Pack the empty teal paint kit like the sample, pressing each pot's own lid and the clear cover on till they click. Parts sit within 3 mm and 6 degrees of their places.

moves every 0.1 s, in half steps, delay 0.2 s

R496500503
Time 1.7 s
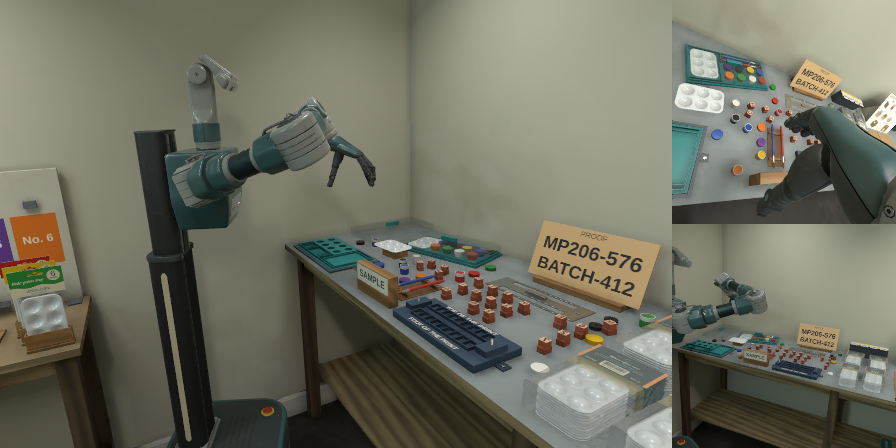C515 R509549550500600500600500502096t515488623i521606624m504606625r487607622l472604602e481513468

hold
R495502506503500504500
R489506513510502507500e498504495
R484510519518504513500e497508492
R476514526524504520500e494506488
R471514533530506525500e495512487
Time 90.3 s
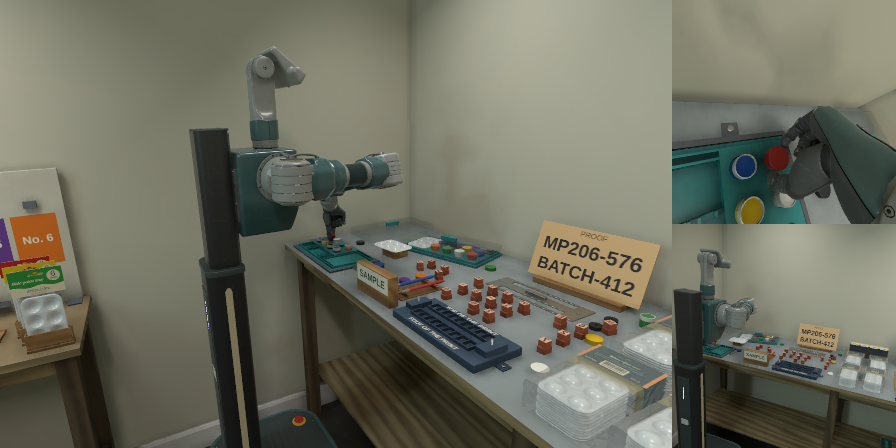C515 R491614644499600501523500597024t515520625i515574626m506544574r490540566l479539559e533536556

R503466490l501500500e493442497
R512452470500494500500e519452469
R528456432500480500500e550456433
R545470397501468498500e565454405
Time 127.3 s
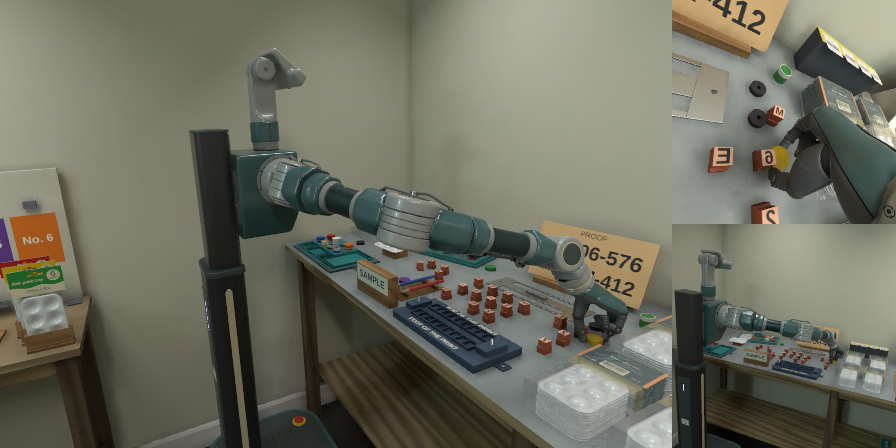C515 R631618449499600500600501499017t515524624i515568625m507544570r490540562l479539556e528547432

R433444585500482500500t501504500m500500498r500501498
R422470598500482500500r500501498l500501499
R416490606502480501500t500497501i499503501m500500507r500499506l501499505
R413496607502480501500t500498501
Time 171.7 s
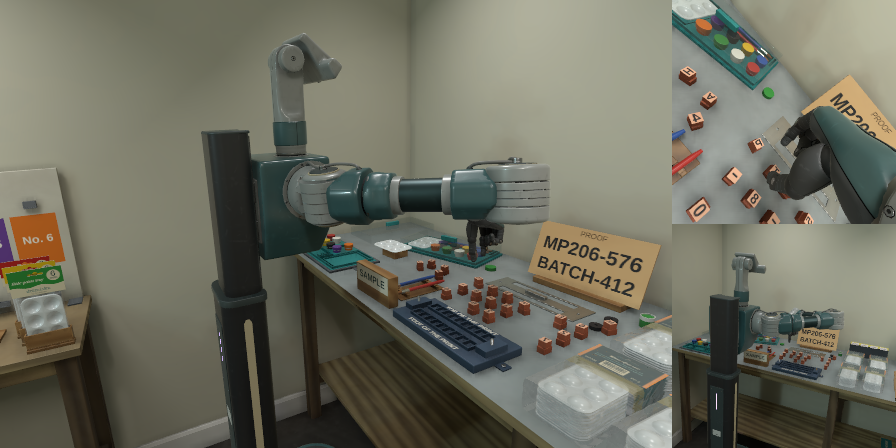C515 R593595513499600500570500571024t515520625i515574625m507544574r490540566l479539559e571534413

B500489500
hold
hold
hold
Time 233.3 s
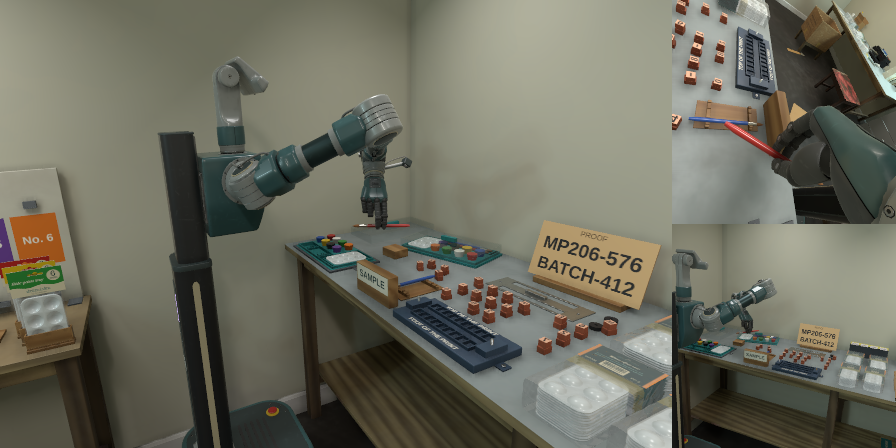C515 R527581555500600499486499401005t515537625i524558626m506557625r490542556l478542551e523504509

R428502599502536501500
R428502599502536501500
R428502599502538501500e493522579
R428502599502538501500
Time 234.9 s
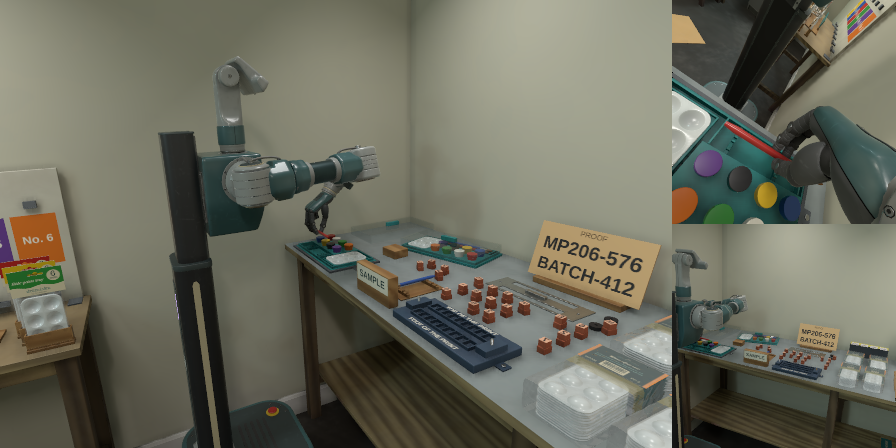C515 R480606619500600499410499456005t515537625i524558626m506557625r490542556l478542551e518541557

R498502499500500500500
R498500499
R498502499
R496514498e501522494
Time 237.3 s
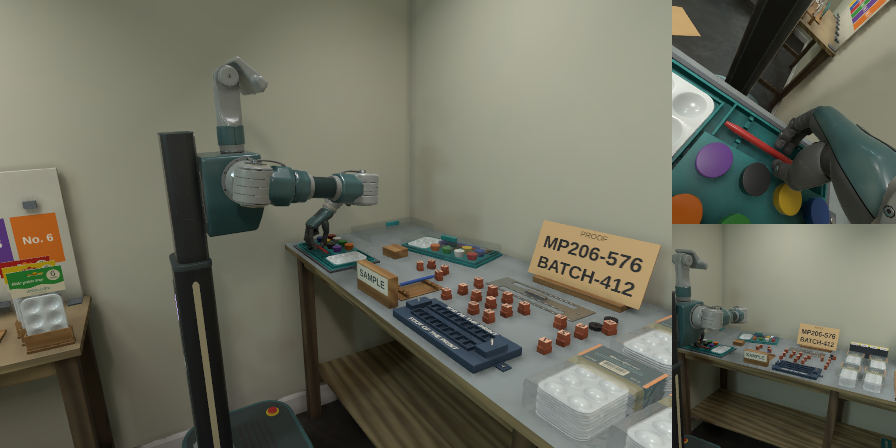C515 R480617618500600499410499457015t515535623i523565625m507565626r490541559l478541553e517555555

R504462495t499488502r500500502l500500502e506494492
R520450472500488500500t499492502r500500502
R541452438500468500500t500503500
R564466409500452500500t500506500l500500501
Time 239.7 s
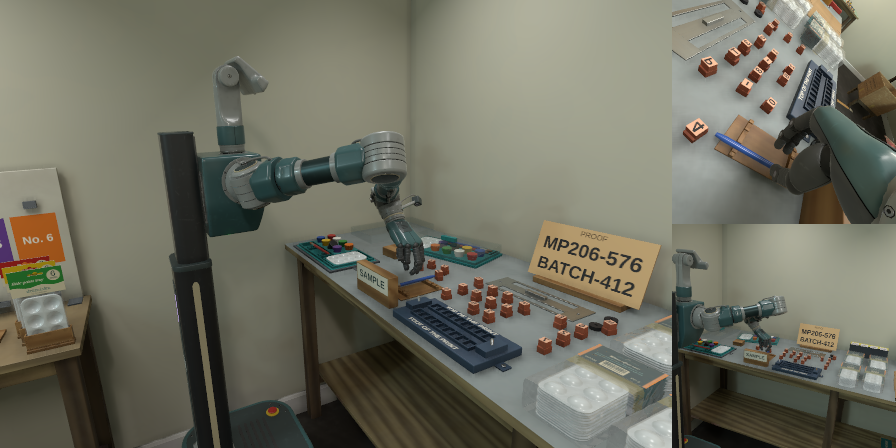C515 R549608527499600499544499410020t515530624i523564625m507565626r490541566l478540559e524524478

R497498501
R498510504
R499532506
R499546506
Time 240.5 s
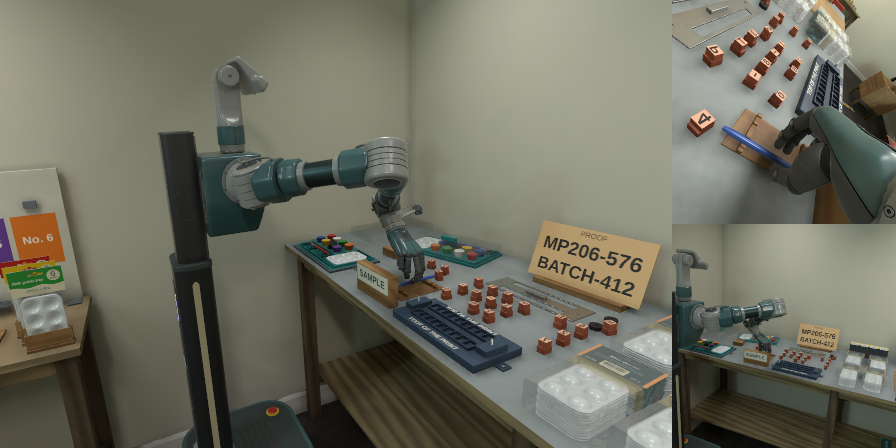C515 R549617528499600499544500410020t515530624i523564625m507565626r490541566l478540559e526529481

hold
hold
Rt500504500i500495500m500494500
hold
Ri500495500m500494500
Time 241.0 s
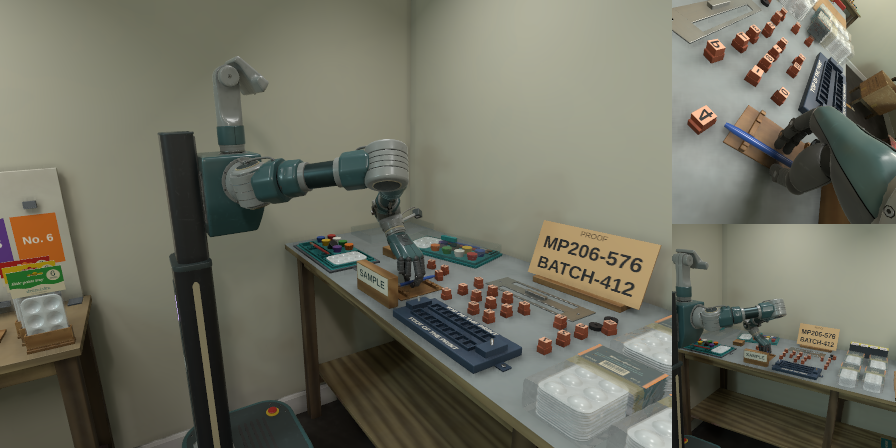C515 R549618528499600499544500410019t515530624i523564625m507564626r490541566l478540559e526529481

Rt500503500i500495500m500494499
Rt500503500i500495500m500494499
R497498501t500504500i500495500m499499500
Rt500501500i500499500m499499500
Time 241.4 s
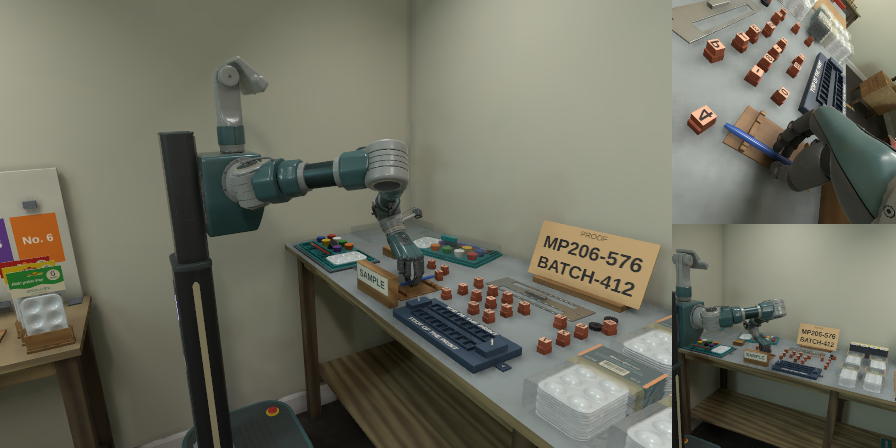C515 R549618528499600499544500410008t515534624i523557626m507556626r490541566l478540559e526529481

Rt501506498i499498498m499497498
Rt501510497i499495498m500494498r500500497l501500498
Rt501512496i499494498m500494497
R497484501r500500497l501500497
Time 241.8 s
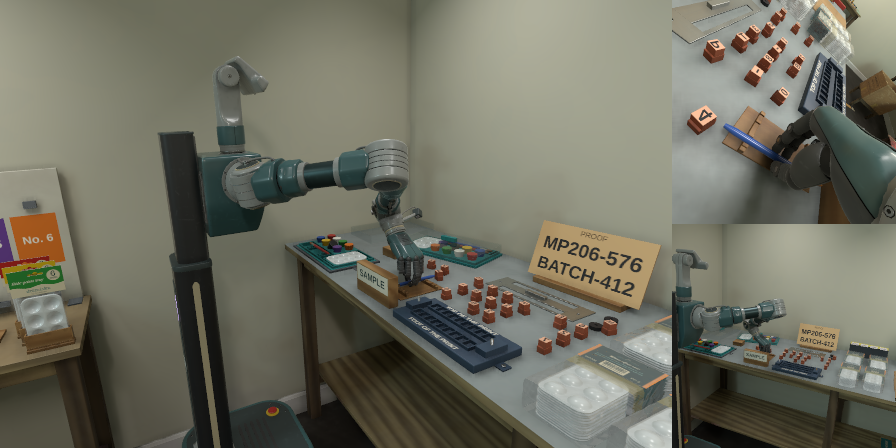C515 R549618528499600499544500410006t515534624i523556625m506556625r490541565l478540559e526529481

R497458501i499494498m499494497r500500497
R496428505l500500498
R491404509498506499500r500500497l500500498
R479396521500516500500e490452506
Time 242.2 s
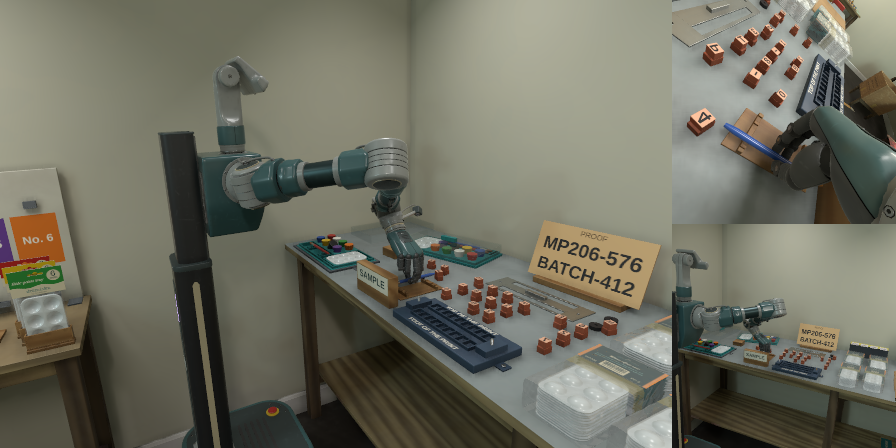C515 R549612528499600499544500410005t515535624i524555626m506555625r490540561l479540556e524526479

R466404539500530500500r500501497l500501498
R452424559500536500500
R440450573500540500500r500501498l500501498e512462577
R433472581500540500500e511462592
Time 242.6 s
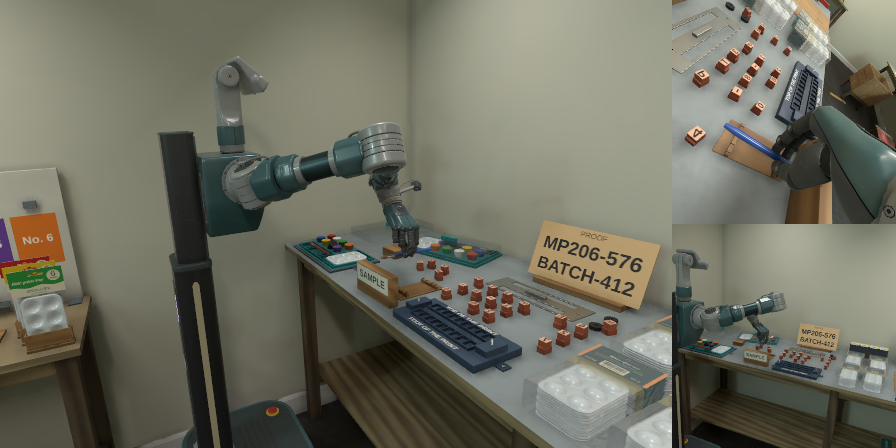C515 R544593533500600499531500405005t515535624i524555626m506555625r490541558l479540553e524517484

R426488584500540500500e510472596
R425496586499540502500t500511497r499501499l500501499
R426500584499540502500
R428502585500540500500
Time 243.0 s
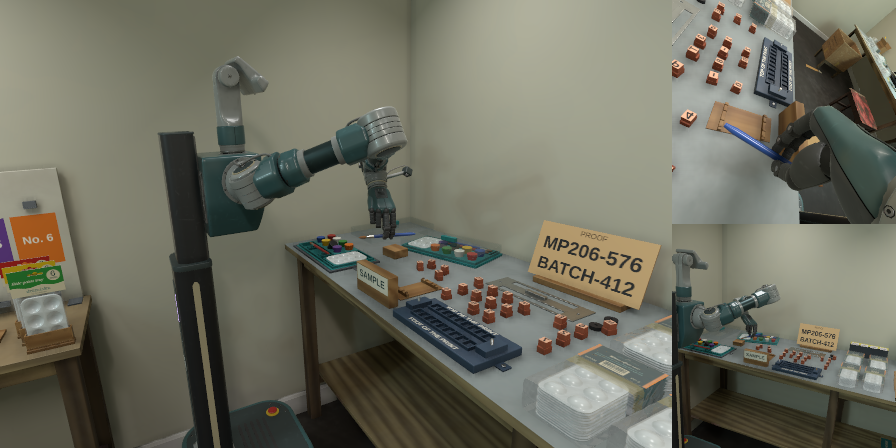C515 R531587549500600499504499400005t515535624i524555626m506555625r490542557l478541552e526511503

R427502587502540501500
R427502587502540501500e496504582
R425502586502540501500e491502580
R425502586500540500500
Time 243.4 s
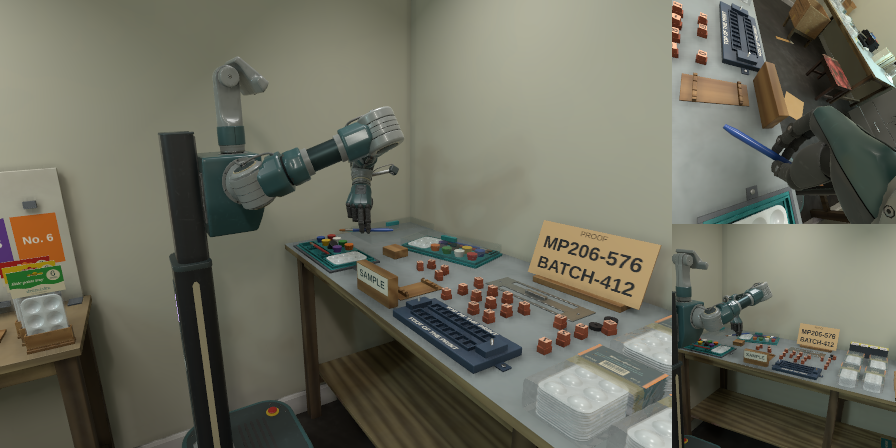C515 R516587566500600499476499403005t515535624i524555625m506555625r490542556l478542551e526512520

R427502587502540501500e491520569
R427502587502540501500e490524566
R427502587502540501500
R427506587500540500500
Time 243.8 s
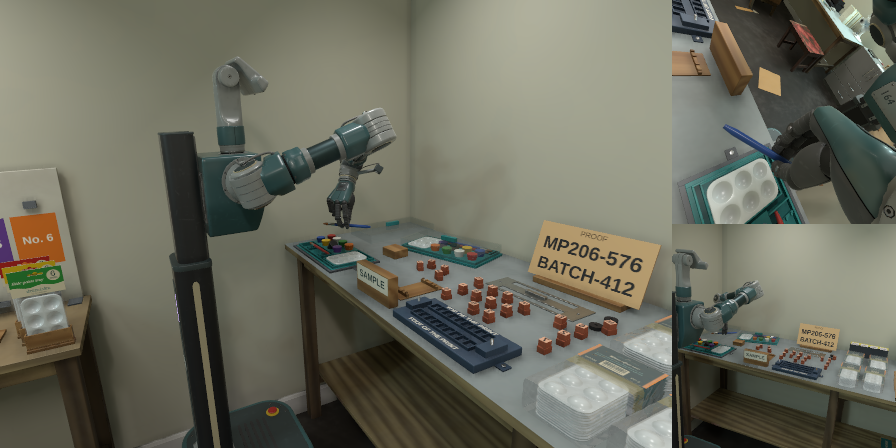C515 R501587584500600499451499413005t515535624i524555625m506555625r490542556l478542551e523514535

R427512587500540500500
R429524584502540501500
R433538581503540499500e483544558
R442556570503540499500e495572542
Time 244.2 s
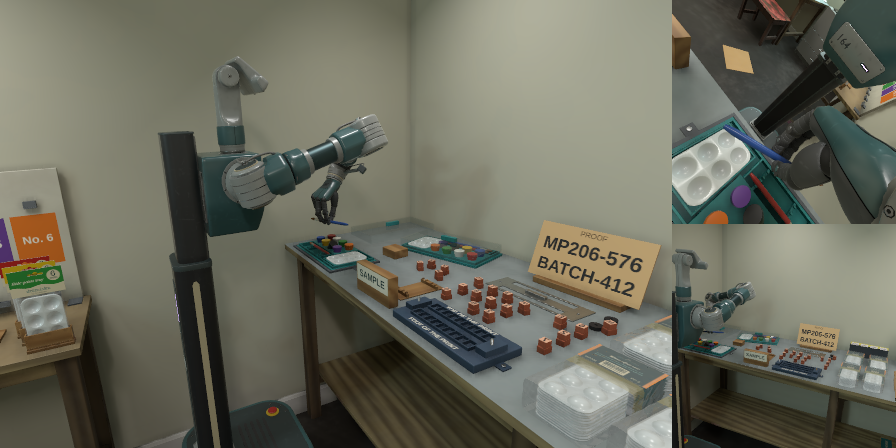C515 R487589601500600498429498430005t515535624i524555625m506555625r490542556l478542551e518518549

R453576557502538501500e505602527
R469582536502532501500e509612513
R482572518502520501500e507594503
R493548505
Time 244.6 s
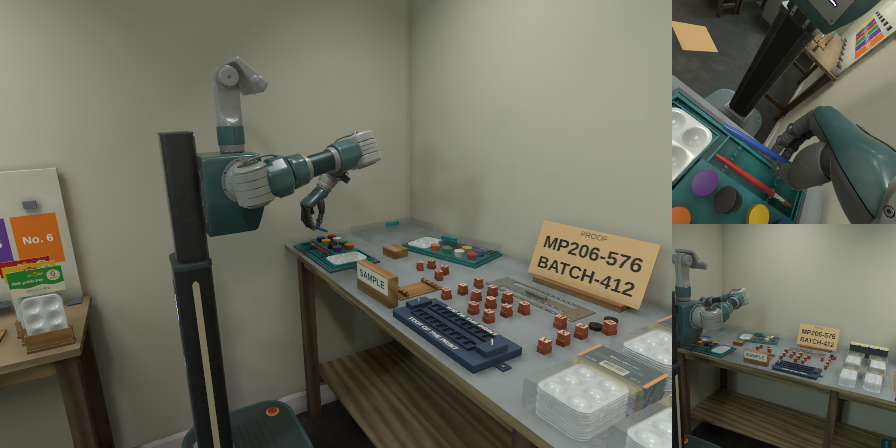C515 R475601614499600498413499451005t515535624i524555625m506555625r490542556l478542551e518535556

R497522501
R500506500501500498500e500512500
hold
R498500499
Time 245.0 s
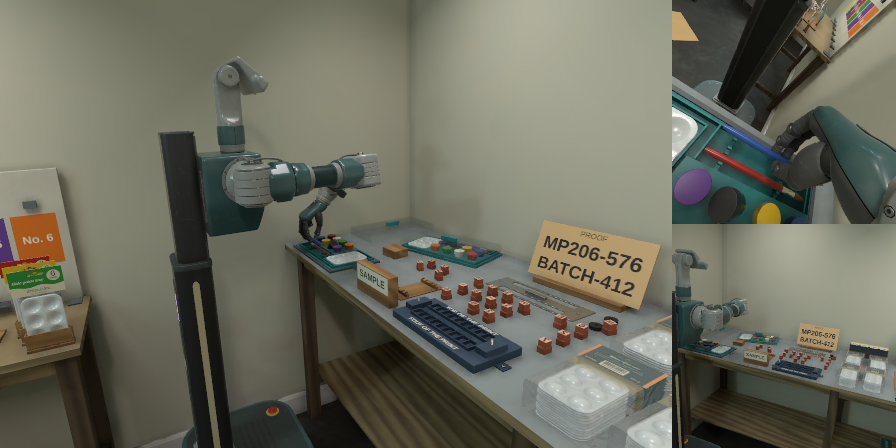C515 R474609615499600499410499457005t515535624i524555625m506555625r490542556l478542551e518542555

hold
hold
Rt501512496i498493497r500501499
hold
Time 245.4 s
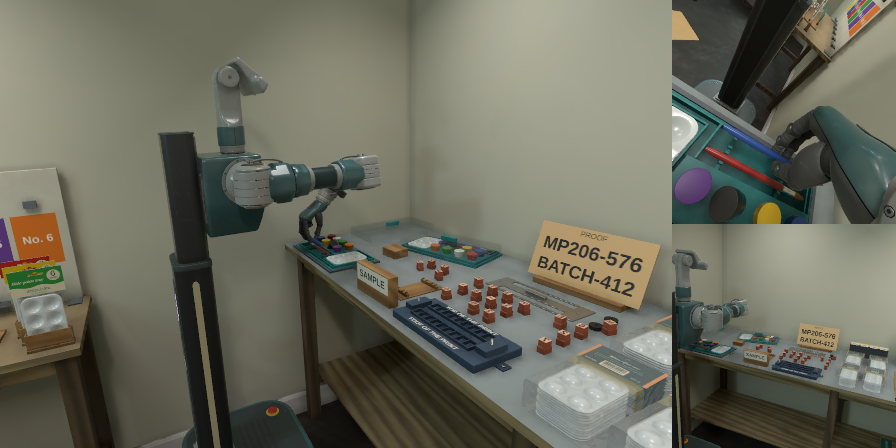C515 R474609615500600499410499457005t515535624i524555625m506555625r490542556l478542551e519543555

R499500497
hold
R498500499
hold
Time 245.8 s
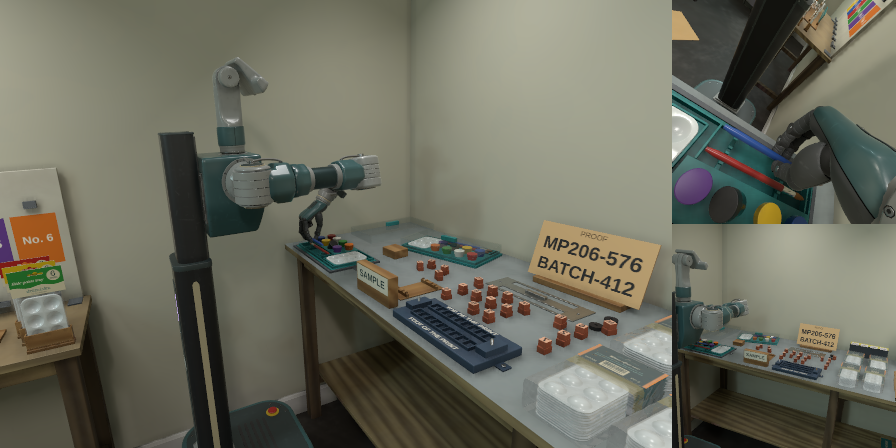C515 R474609615500600499410499457005t515535624i523555625m506555625r490543556l478542551e519543555

R497504501
R498520499e500526496
R497538496e499548497
R499540497500502500500e499552493
R498530499e498536499
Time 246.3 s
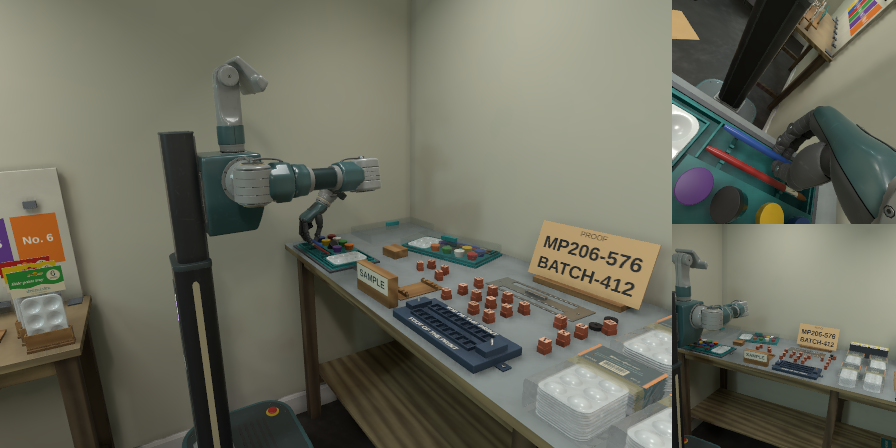C515 R474613615500600499410499457005t515535624i523554625m506555625r490543556l478542551e519547555

R500512500e499518497
R498506499e499506502
Re499500502
hold
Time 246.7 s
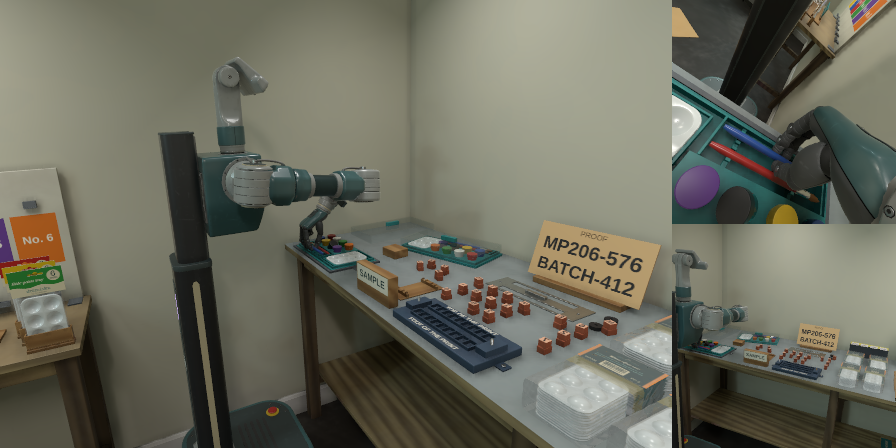C515 R474617615500600499410499457005t515535624i523555625m506555625r490543556l478542551e518552554

Rt500509497i499495498m500496498
Rt500503499i500498499m500499499
Rt500499500i500501500m500501500
Rt500499500i500501500m500501500
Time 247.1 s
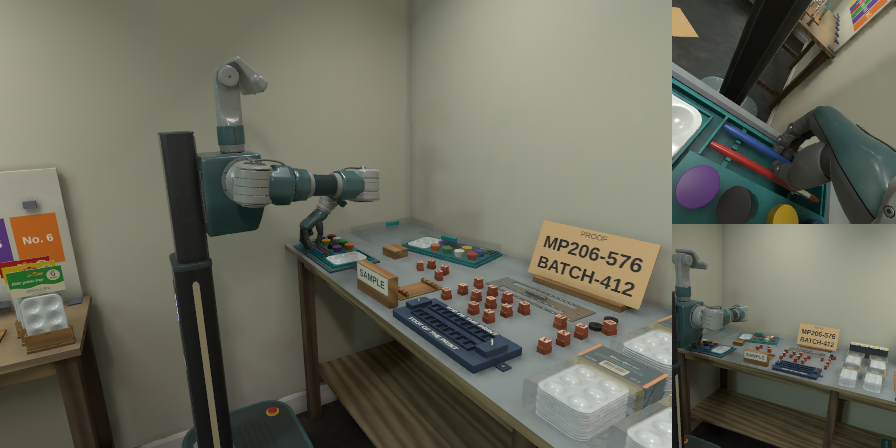C515 R474617615500600499410499457006t514535624i523555625m506555625r490543556l478542551e518552554

Rt500498500i500502500m500502500
Rt500497500i500503500m500503500
Rt500496500m500504500
Rt500495501m500504501
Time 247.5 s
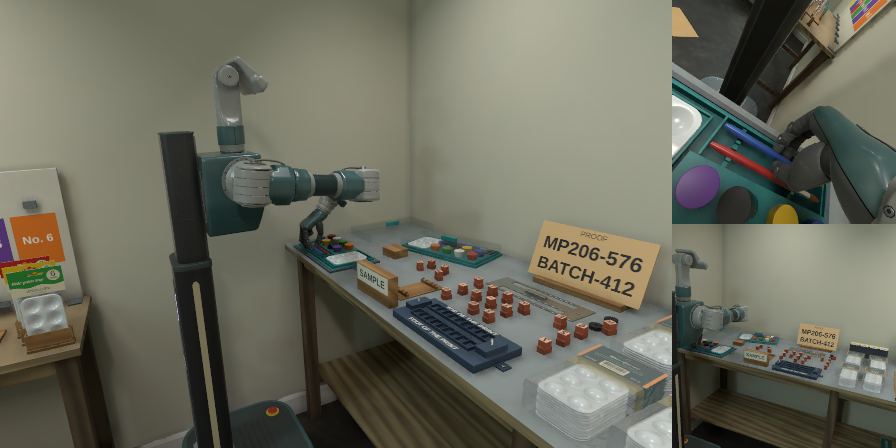C515 R474617615500600499410499457007t515534624i523557625m506556625r490543556l478542551e518552554

R497496501t500495501i500503501
R497478501t500494501e501504498
R498458499m500503501e503508493
R496448498t500499500i500502500r500499502l500499501e503508495
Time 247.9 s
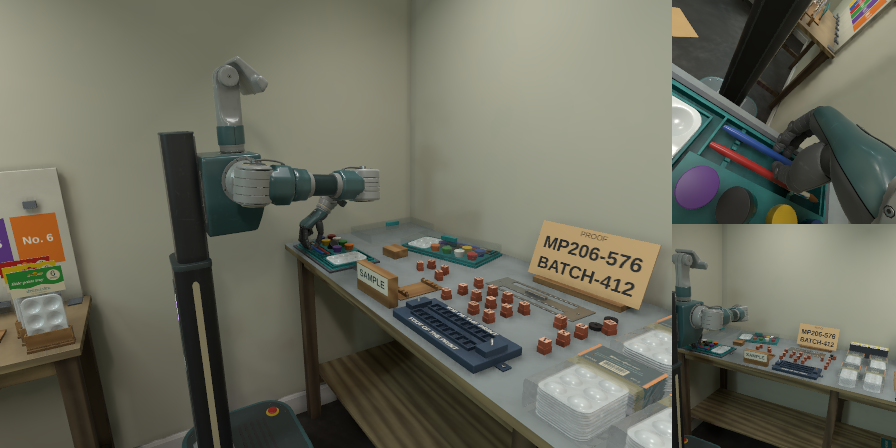C515 R474615615500600499410499457014t515531624i523559626m506560625r490543556l478542551e518552554

R496452498t500503500r500498506l501498505e501512494
R496470498t500504500r500498506l500499503
Rr500497504l501498503
Ri501500500m501500500r500499505l501498503
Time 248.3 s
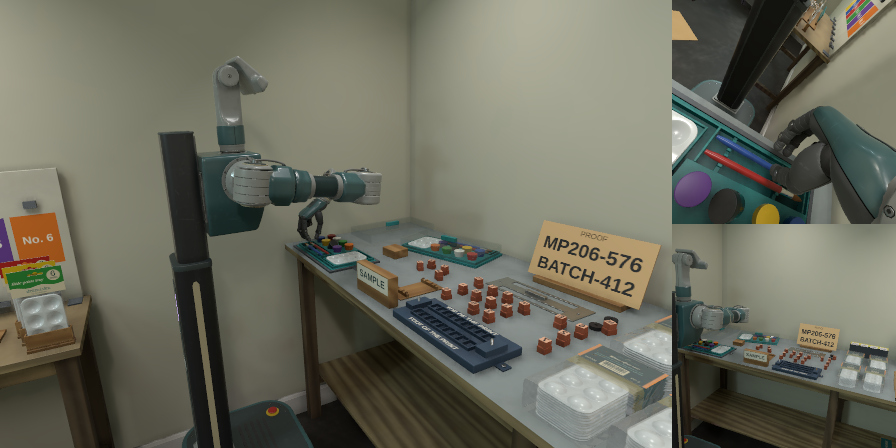C515 R474606615500600499409499457015t515531624i523561625m506561626r490541561l478540555e519553553

Rr500501503
R497500501r500500501l500500501
Rt500495501i500507501m499497497l500501501
Rt500482503i498521503m498486485r500499500
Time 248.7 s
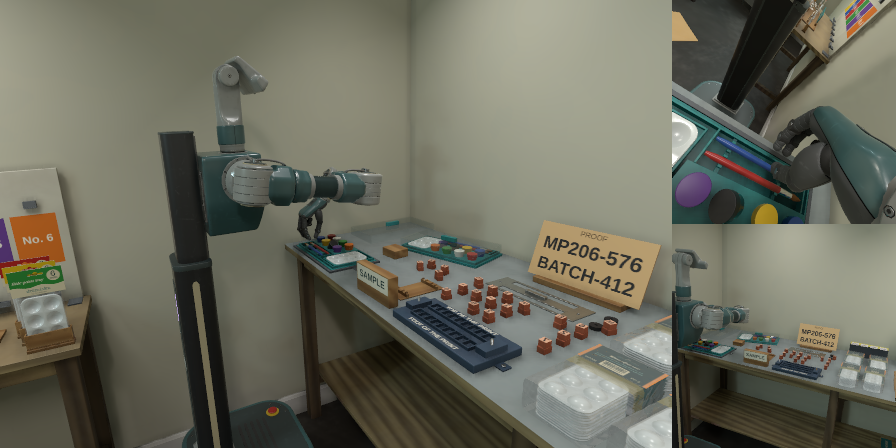C515 R474606615500600499410499457014t515532624i524561626m507561626r490540565l479538557e519553553

Rt500467501i497534501m499480466r500500501
Rt501463498i494534497m501487458l500500501
Rt501474496i494522495m501497470r500501501l500500501
Rt500487497i494510497r500501501
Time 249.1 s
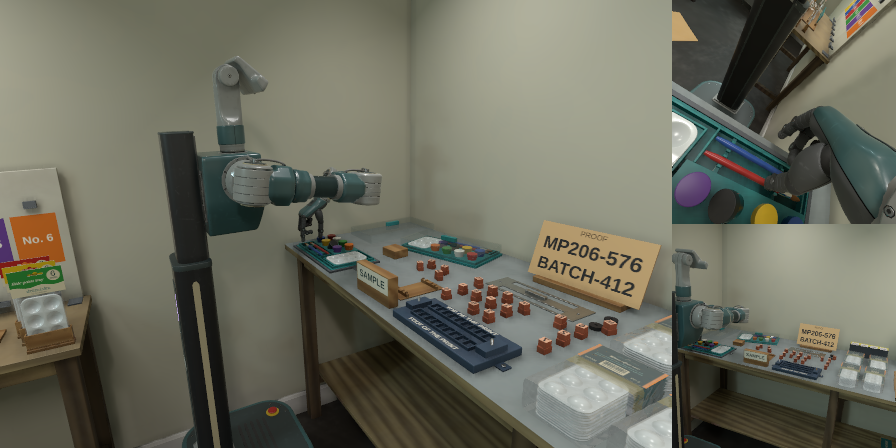C515 R474606615500600499410499457053t515501626i521596627m506541590r490539565l478539558e519553553

Ri497503499m500501496
Rm500501497
hold
R500500500501498498500t500502501i500498501
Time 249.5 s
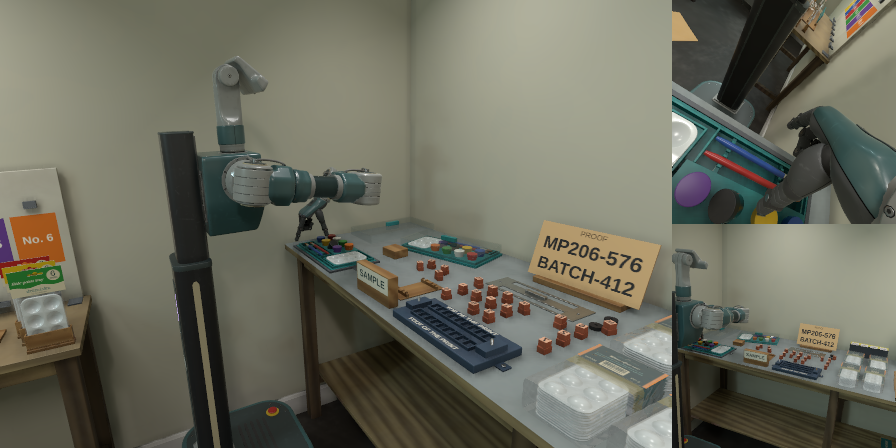C515 R474606615500600499410499457071t515488623i515605624m506543576r490540566l478539559e519553553

R510500498506488496500t500508501i500493501
R520498494510476494500t500512501i500488501
R526498492513470491500t500513501i500488501
R526500492513468491500i500488500
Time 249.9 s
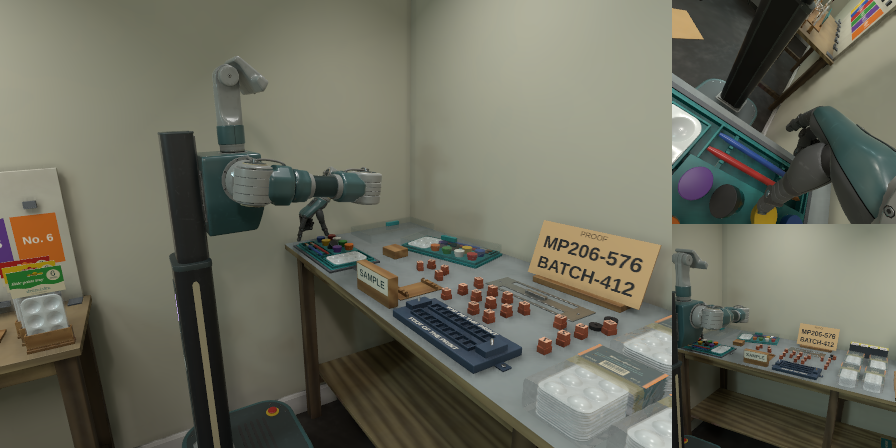C515 R477606615502600503413503450061t515494624i515596625m506544575r490540566l478539559e519552553

R527500491515468492500i500488500
R528500491514470493500t500503498i500490499
R528500493514470493500t500508499i500489500
R528500493514470493500t500510500i500495500
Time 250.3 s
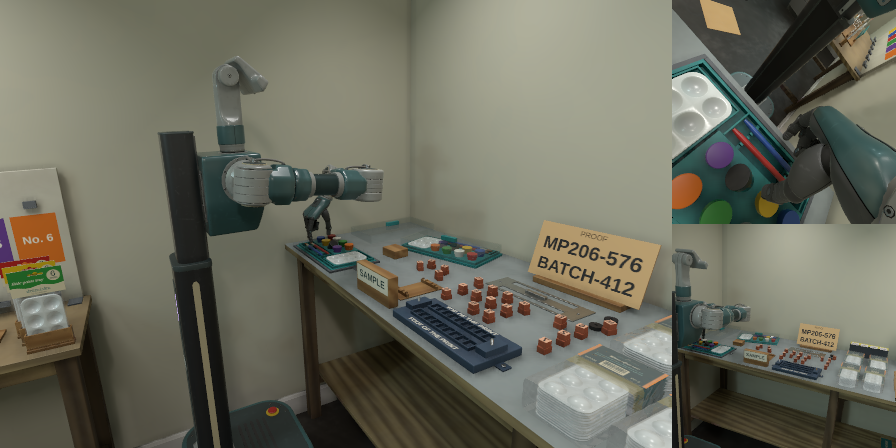C515 R483606614505599514427513433043t515505625i515581625m506544575r490540566l478539559e521550550

R528500491516470494500t500511500i500495500
R528500491515470496500t501500500i500498500
R528500493514470498500t500503499i500493499m500500498r500500499l501500499
R525500494514472498500t500502500i500499500m501500500r499500500l501500500
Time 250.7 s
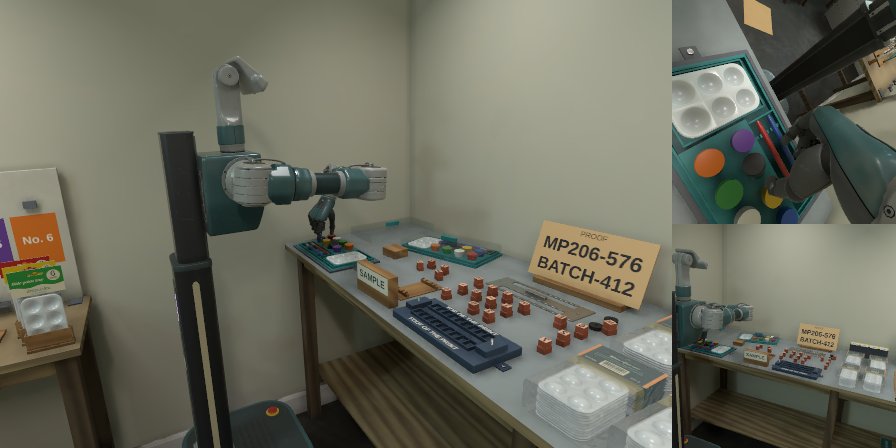C515 R489606613504596526443524421029t515515624i515574625m506543574r490540566l478539559e523549546

R515500496510482498500t500505500m500500501r500500501
Rt500501500i500501500m500500501r500500501l500500501
Rt500505499i500495499m500500499r500500499l500500499
Rt500502500i499500500m500501500r500500499l500500501
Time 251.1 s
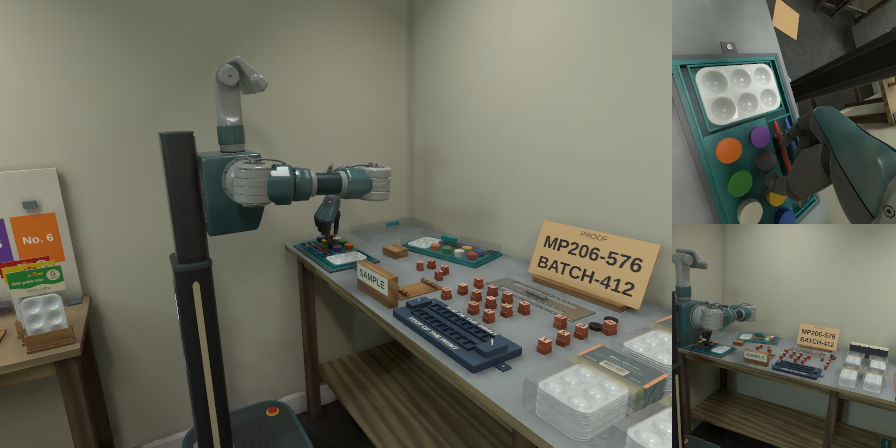C515 R492606612500594533454530416025t515518624i515573625m506543574r490540566l479539559e525548543

Rt500503500i500499500m500501500l501500500
R499500497t500500501i500503501m500500501r500500501l500500501 B500500501
R500500496 B500500502
R503498495500502500500 B500501504
R504498491 B501501506
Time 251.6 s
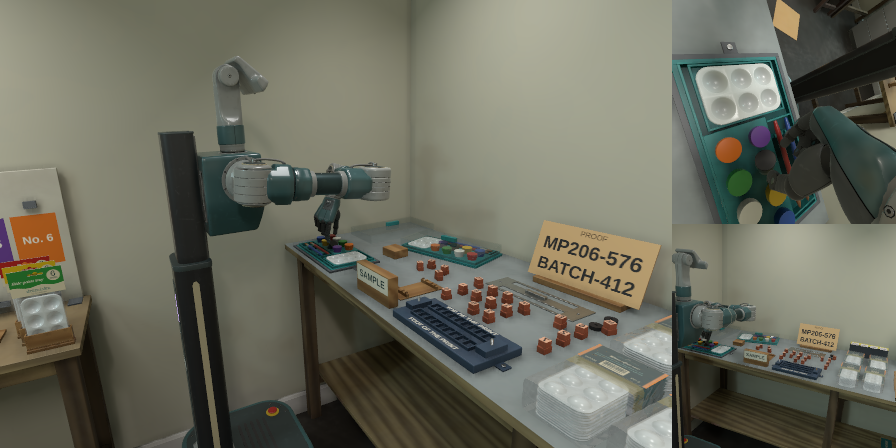C515 R492606612501594533454529416023t516521624i515573625m506544574r490540566l479539560e525548543

R505500489500504500500 B501502509
R507500486500504500500 B501502510
R508500484500504500500 B501502512
R509498482500506500500 B501502513
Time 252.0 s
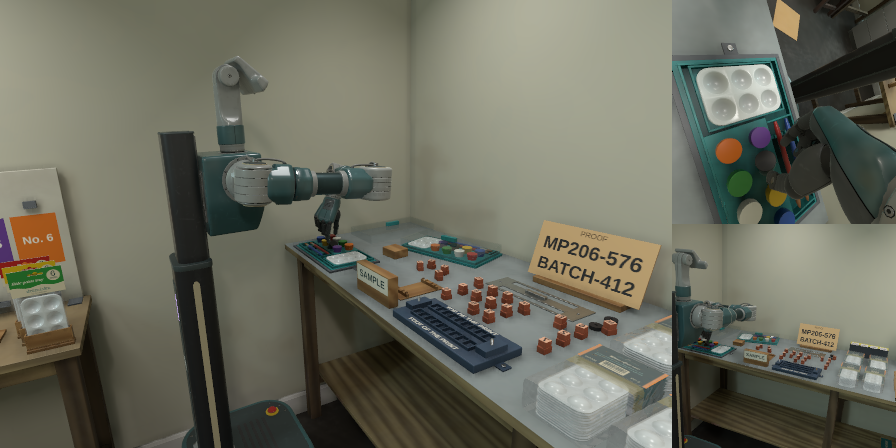C515 R492606612500594533454529416023t515520625i515573626m506544575r490540566l478539560e526548543

R512500479500506500500 B501502515
R514500476500506500500 B501502516
R515500474500508500500 B501502517
R515500474498508499500 B502503519
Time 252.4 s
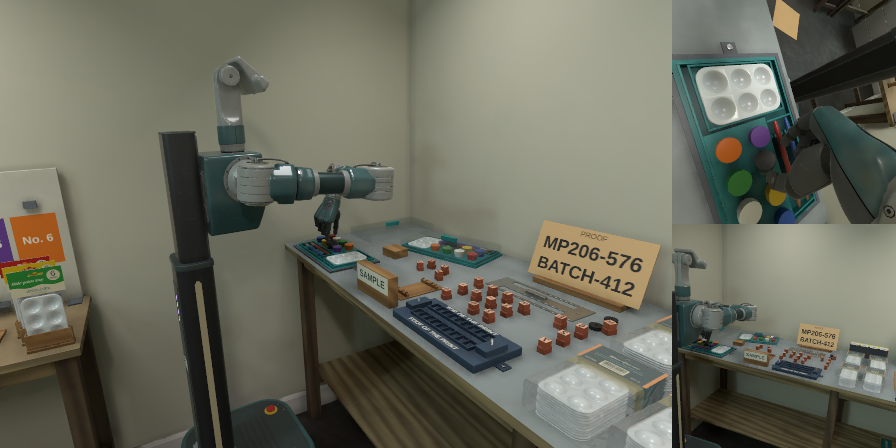C515 R492606612500594533454529416023t515520625i515573626m506544575r490540566l478539560e528548544

R516500472498508499500 B502503520
R516500470500508500500 B502504521
R518500467500510500500 B502504522
R519498465500510500500 B502504523
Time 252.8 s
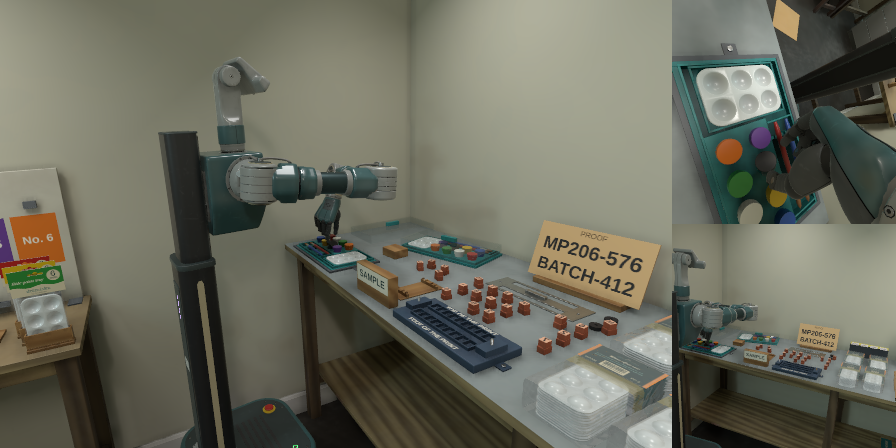C515 R493606612501595532454529416023t515520625i515573626m506544575r490540566l478539560e530548545

R518500467500510500500 B502503524
R519500465500510500500 B502504525
R520500463498510499500 B502504525
R522498464498510499500 B502504526
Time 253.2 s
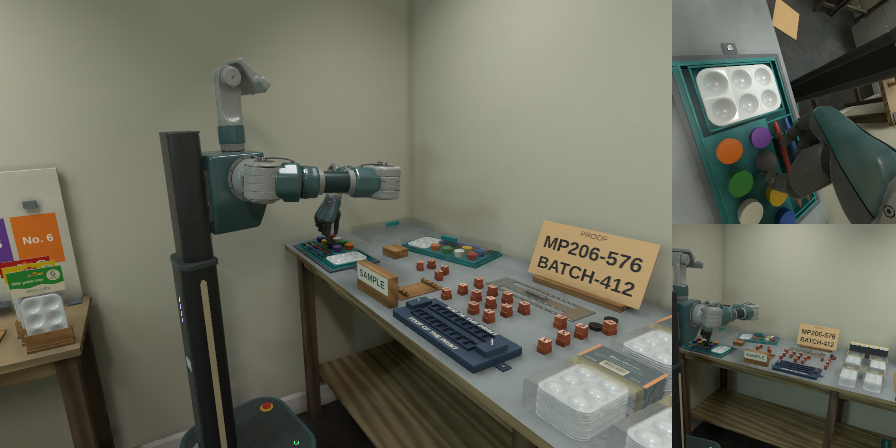C515 R493606612501594533453529417023t515520625i515573626m506544575r490540566l478539560e533548546

R522500464500510500500 B502504526
R521500461500510500500 B502504526
R521500461500510500500 B502504526
R520498463500510500500 B502504526
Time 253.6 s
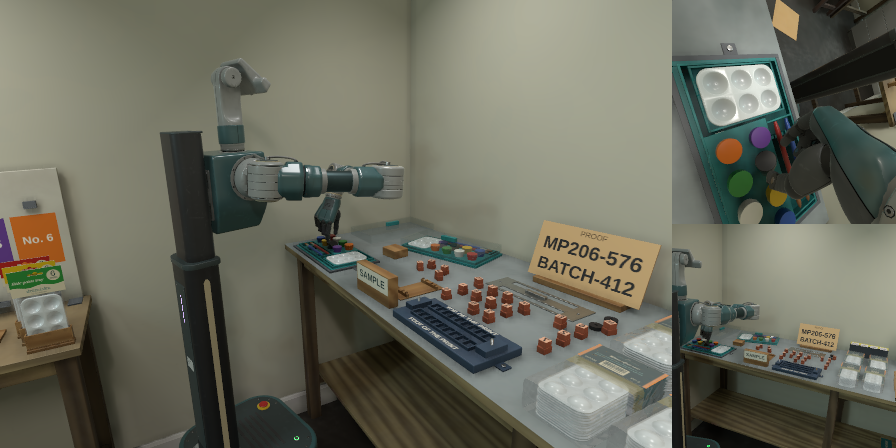C515 R493606612500594533454529416023t515520625i515573626m506544575r490540566l478539560e535548547

R520500463500510500500 B502504526
R520500463500510500500 B502504525
R522500464498510499500 B502504524
R521498466498510499500 B502504524
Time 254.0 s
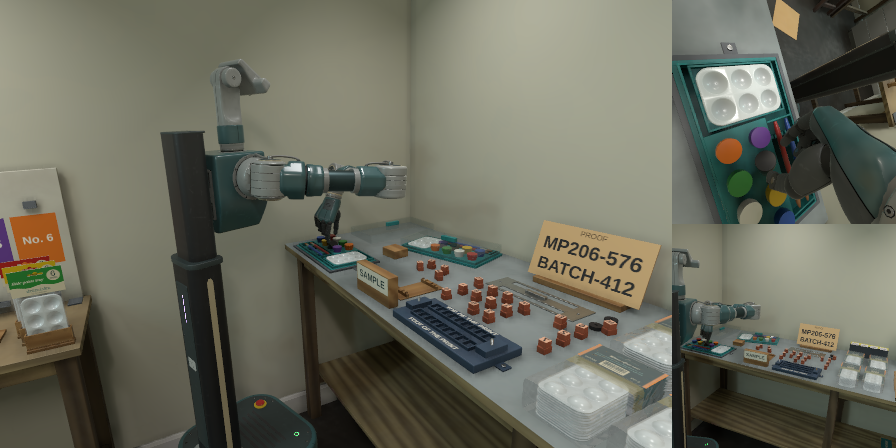C515 R493606612500594533454529416023t515520625i515573626m506544575r490540566l478539560e537548548

R518500467500510500500 B502504523
R518500467500510500500 B502504523
R518500467500508500500 B502503521
R516498470500508500500 B501503521
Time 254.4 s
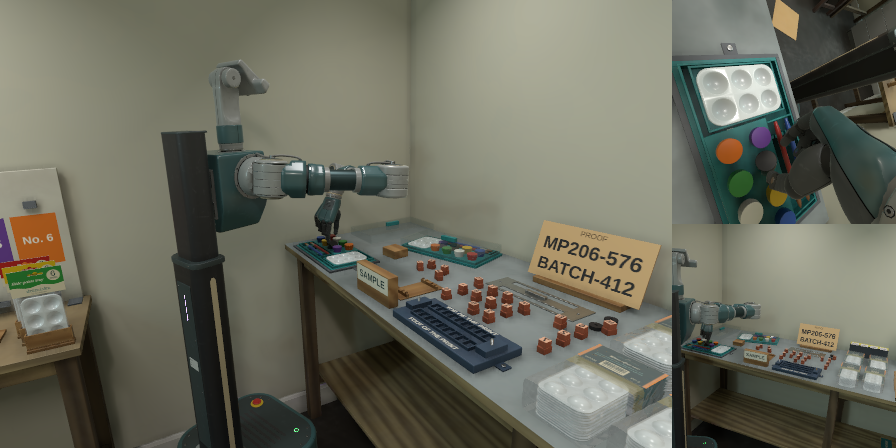C515 R493606612500594533454529416023t515520625i515573626m506544575r490540566l478539560e538548548

R514498471500508500500 B501503519
R512500475500508500500 B501503518
R511500477498506499500 B502503516
R512500479498506499500 B502502515
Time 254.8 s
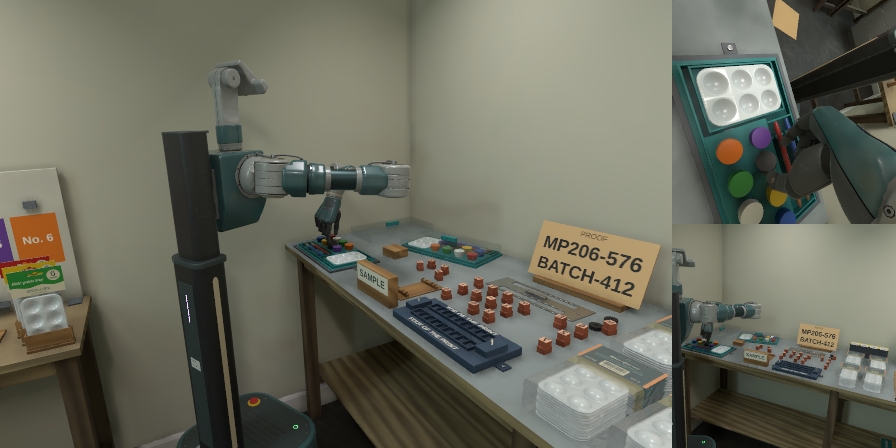C515 R493606611500594533454529416023t515520625i515573626m506544575r490540566l478539560e539548549

R509500480500506500500 B501502513
R509500482 B501502512
R506498483501504498500 B501502510
R503498488 B501501509
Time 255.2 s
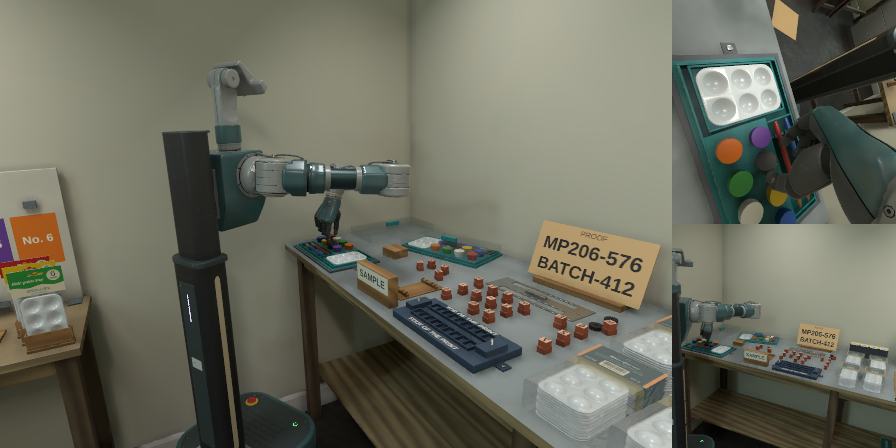C515 R493607612500595533453529416023t515520625i515573626m506544575r490540566l478539560e539548549

R503500493500502500500 B500501507
R503500493500502500500 B500501505
hold
hold
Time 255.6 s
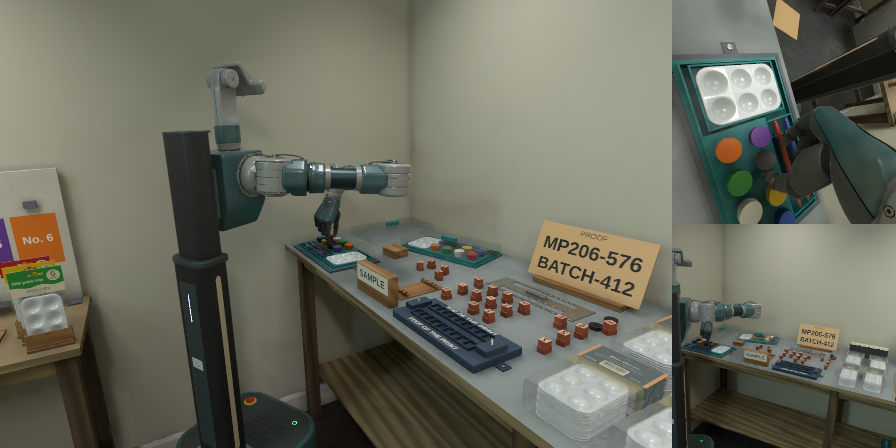C515 R493607612500594533454529416023t515520625i515573626m506544575r490540566l478539560e539547549

hold
R498508504
R499518506498502499500
R501526507
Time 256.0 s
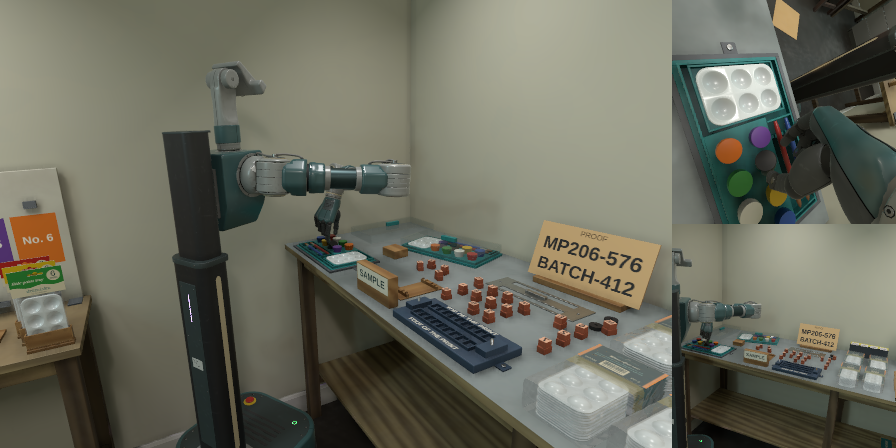C515 R493607612501594533454530416023t515520625i515573626m506544575r490540566l478539560e539548550

R503528508
R502524505
R500518504
R500512504
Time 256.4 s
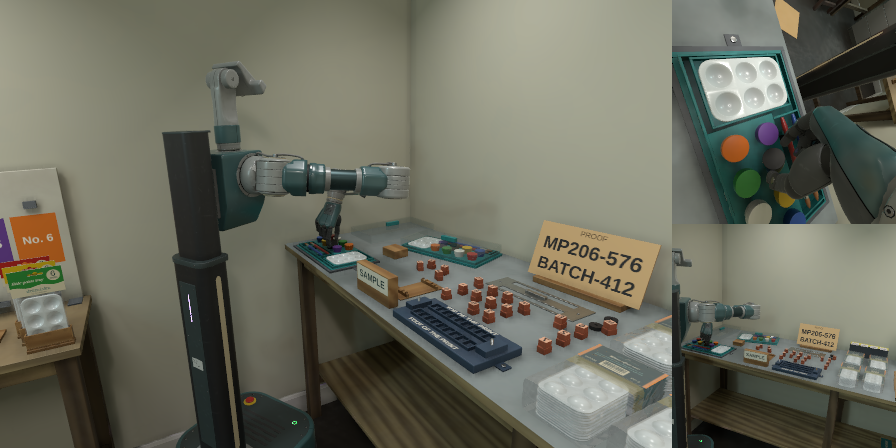C515 R493612613501595532453529417023t515520625i515573626m506544575r490540566l478539560e539550551

R499508502
R497504501
hold
hold
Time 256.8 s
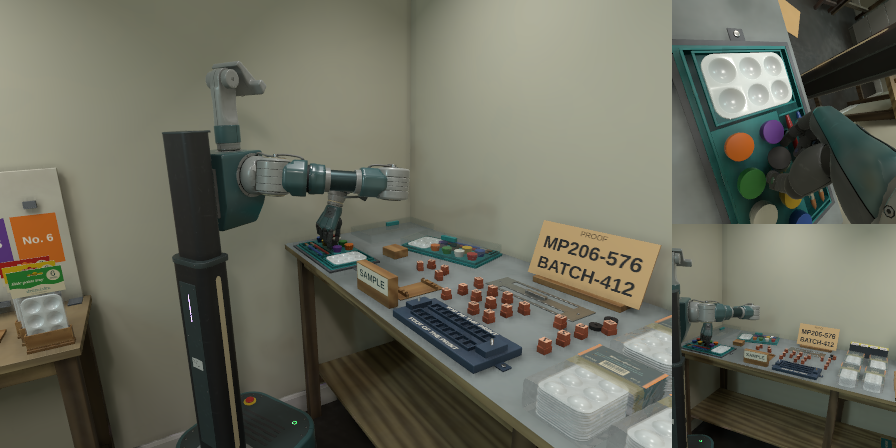C515 R494614614501595532453529417023t515520625i515573626m506544575r490540566l478539560e539551552

R497502501500504500500
R496500500500508500500
R496500500500508500500i499501500
hold
hold
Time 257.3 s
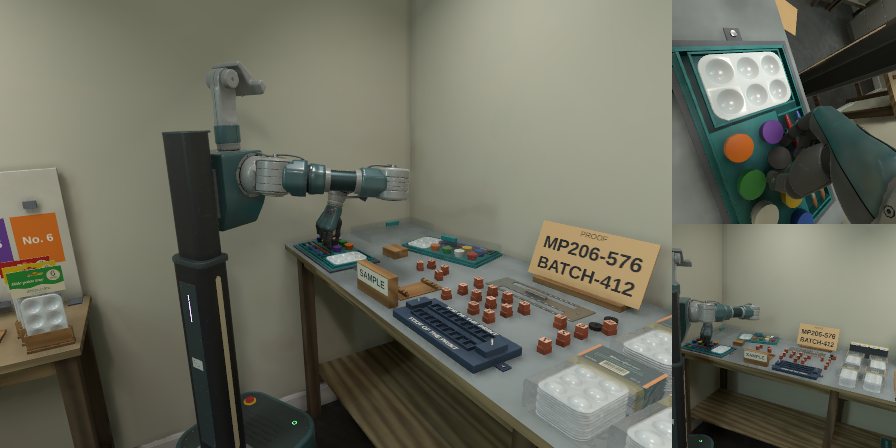C515 R494614614503595532450529418023t515520625i515572625m506543575r490540566l478539560e539551551

Rt500504500i500497500
Rt499506500i500495500
Rt499506500i500495500
Rt500506500i500494500
Rt501504499i501496499m500500499r500500499l500500499
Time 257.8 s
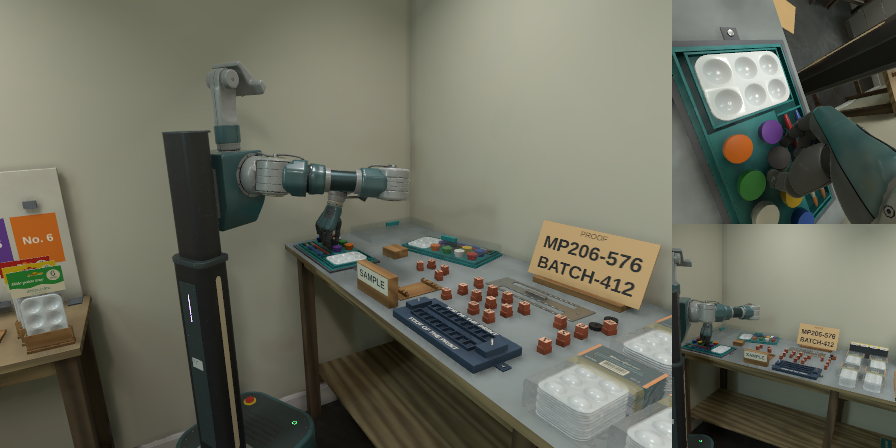C515 R494614614503595532449529419018t515524625i515570626m506543574r490540566l478539560e539551551

Rt501508498i501492498m500500497r500500497l501500497
Rt501509497i501491497
R498494499t501510498i501490498m500500497r500500497l501501497
R498490499m500500497r500500497
